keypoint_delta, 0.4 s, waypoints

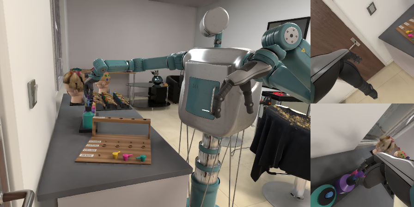R -401 281 1250, -3 100 -1, -68 -1 73, 14, tips 15 33 124, 25 63 125, 5 62 125. L 221 138 530, 0 100 0, 93 0 36, 96, tips 15 12 123, 21 -106 124, 4 -106 125. Base. Camera 476, 1 24 97, 100 -6 0

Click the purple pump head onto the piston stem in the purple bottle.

R499515500493499511512499490t504533484i497484494m500483492 L498500500500500500500500500 B500500500
